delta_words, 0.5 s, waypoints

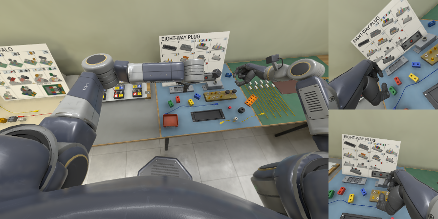R 355 436 418, -50 87 5, 10 0 100, 12, tips 17 28 107, 17 67 108, 7 43 74, -10 40 67, -21 39 59. L 100 468 401, 0 100 0, 6 0 -100, 8, tips 17 -30 106, 18 -63 107, 7 -43 75, -10 -40 66, -21 -39 59. Base. Camera 665, 0 87 49, 100 0 0

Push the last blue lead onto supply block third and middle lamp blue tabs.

R right 0 open 1t500499500i500500500m500500500r499500500l500500500 L left 2 down 146 tipaway 0 open 1t500501500i500500500m500500500r500500500l500499499 B500500500
